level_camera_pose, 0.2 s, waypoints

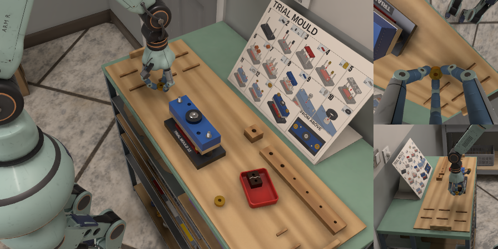R -93 766 834, 0 100 0, -64 0 77, 22, tips 0 -20 146, 17 10 146, -15 8 147. Base. Camera 848, -1 75 66, 100 2 0
R477692458500600500436500577022t500500500i500500500m500500500 B500500500

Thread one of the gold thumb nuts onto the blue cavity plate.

R481684451500600500415500552007t500507497i490494495m511494494
